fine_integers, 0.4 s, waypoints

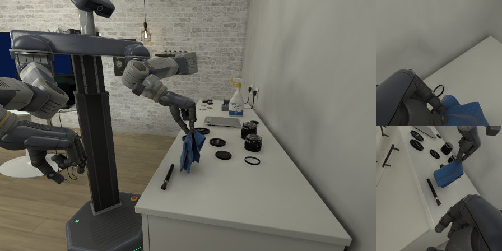R 619 -166 119, -1 18 -98, -7 98 18, 13, tips 15 27 124, 15 67 126, 7 44 74, -10 40 66, -22 39 60. L 598 166 149, 18 23 -95, -59 -75 -30, 0, tips 13 -41 125, 16 -54 126, 6 -45 63, -10 -43 56, -22 -42 51. Camera 1041 -164 346, -77 56 -31, 58 81 3
61860,-16634,11940,1049,-31260,-2771,1317,1518,2687,12409,1515,6655,12559,657,4353,7412,-1019,3999,6595,-2151,3943,5952,59796,16568,14898,-26977,9315,-1440,0,1258,-4073,12500,1608,-5446,12641,610,-4477,6263,-1044,-4330,5613,-2191,-4176,5077

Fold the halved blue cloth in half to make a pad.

61859,-16651,11936,1048,-31263,-2772,1269,1512,2665,12366,1504,6618,12552,652,4369,7421,-1024,3992,6585,-2092,3958,5901,58572,15140,14817,-27152,9375,-1312,56,1755,-6555,11456,2111,-2907,11541,610,-4479,6254,-1064,-4355,5603,-2152,-4178,5072
